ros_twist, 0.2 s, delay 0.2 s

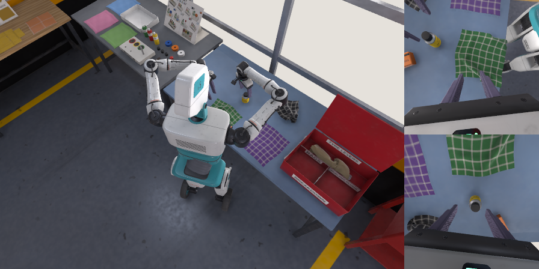R 531 -172 142, 13 -12 -98, 68 73 0, 85. L 437 44 152, -6 -26 -96, -97 22 0, 50. Base. Camera -556 -314 1489, 44 21 -87, 30 -95 -8

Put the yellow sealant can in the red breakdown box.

right_twist: {linear: {x: 0.050, y: 0.009, z: -0.121}, angular: {x: 0.00, y: 0.00, z: 0.00}}
right_gripper: {position: 0.085}
left_twist: {linear: {x: 0.000, y: 0.000, z: 0.000}, angular: {x: 0.00, y: 0.00, z: 0.00}}
left_gripper: {position: 0.050}
cmd_vel: {linear: {x: 0.000, y: 0.000}, angular: {z: 0.00}}
